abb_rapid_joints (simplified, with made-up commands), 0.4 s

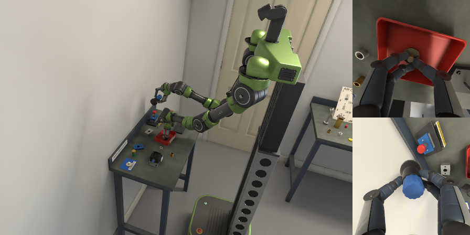R joints 0 7 102 -32 -42 -133, 676 -268 1103, 56 -5 -83, -71 50 -50, 29, tips 0 -23 144, 12 23 146, -12 21 145. L joints -32 31 43 36 -60 104, 542 -122 889, 1 7 -100, -6 -100 -7, 0, tips 0 11 144, 12 -13 147, -12 2 143. Torso joints 809. Base. Camera 173 1297 2094, 18 -80 -57, -96 -27 9
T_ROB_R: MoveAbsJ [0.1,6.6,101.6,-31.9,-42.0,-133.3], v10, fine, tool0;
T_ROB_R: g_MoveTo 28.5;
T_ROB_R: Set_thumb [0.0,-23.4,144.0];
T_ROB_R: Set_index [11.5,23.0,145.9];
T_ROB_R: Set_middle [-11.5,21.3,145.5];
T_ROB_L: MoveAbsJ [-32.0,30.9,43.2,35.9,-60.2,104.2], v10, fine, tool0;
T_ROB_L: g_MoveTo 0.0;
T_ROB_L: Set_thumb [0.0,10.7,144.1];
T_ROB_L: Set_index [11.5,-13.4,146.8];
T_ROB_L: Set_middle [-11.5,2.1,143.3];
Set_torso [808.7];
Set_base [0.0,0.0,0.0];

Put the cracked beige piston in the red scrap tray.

T_ROB_R: MoveAbsJ [0.1,6.6,101.7,-31.9,-42.1,-133.3], v10, fine, tool0;
T_ROB_R: g_MoveTo 14.0;
T_ROB_R: Set_thumb [0.0,6.8,130.8];
T_ROB_R: Set_index [11.5,-4.8,133.9];
T_ROB_R: Set_middle [-11.5,-5.6,133.5];
T_ROB_L: MoveAbsJ [-32.0,28.8,51.3,34.2,-65.1,108.0], v100, fine, tool0;
T_ROB_L: g_MoveTo 13.1;
T_ROB_L: Set_thumb [0.0,18.4,144.1];
T_ROB_L: Set_index [11.5,-19.6,145.8];
T_ROB_L: Set_middle [-11.5,-9.9,144.2];
Set_base [-0.1,0.1,0.0];
